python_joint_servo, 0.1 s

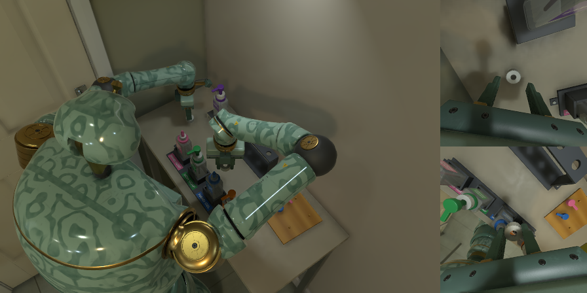R joints 116 27 -120 119 -104 75 -147, 384 -101 1011, 1 1 -100, 52 -86 0, 31. L joints 75 19 -83 49 103 -93 5, 596 198 876, 0 0 -100, -81 -59 0, 51. Torso joints 373. Base. Camera -161 -427 2025, 48 31 -82, 53 -85 -1
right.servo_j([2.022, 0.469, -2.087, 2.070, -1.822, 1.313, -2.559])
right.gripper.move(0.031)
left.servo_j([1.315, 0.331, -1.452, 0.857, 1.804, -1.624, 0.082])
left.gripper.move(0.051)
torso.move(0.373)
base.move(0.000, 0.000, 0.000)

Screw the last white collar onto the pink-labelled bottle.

right.servo_j([2.052, 0.423, -2.058, 2.116, -1.793, 1.314, -2.735])
right.gripper.move(0.019)
